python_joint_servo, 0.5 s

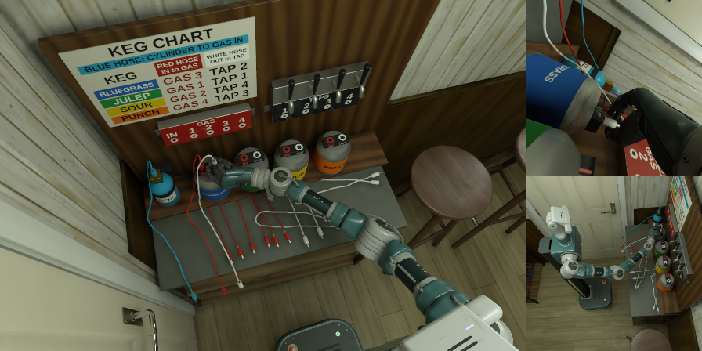R joints 53 -1 -56 48 -48 22 8, 731 224 1029, 90 41 -14, -39 91 11, 21, tips 15 28 124, 24 64 125, 6 64 125, -10 41 64, -22 39 57. Torso joints 790. Base. Camera 188 232 2057, 41 -12 -91, -29 -96 0
arm.servo_j([0.931, -0.025, -0.971, 0.831, -0.834, 0.385, 0.132])
arm.gripper.move(0.021)
arm.move_thumb(0.015, 0.028, 0.124)
arm.move_index(0.024, 0.064, 0.125)
arm.move_middle(0.006, 0.064, 0.125)
arm.move_ring(-0.010, 0.041, 0.064)
arm.move_little(-0.022, 0.039, 0.057)
torso.move(0.790)
base.move(0.000, 0.000, 0.000)

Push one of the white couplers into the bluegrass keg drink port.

arm.servo_j([1.168, 0.011, -1.262, 0.757, -0.803, 0.478, 0.718])
arm.move_thumb(0.014, 0.028, 0.124)
arm.move_index(0.024, 0.065, 0.125)
arm.move_ring(-0.010, 0.041, 0.066)
arm.move_little(-0.022, 0.039, 0.059)
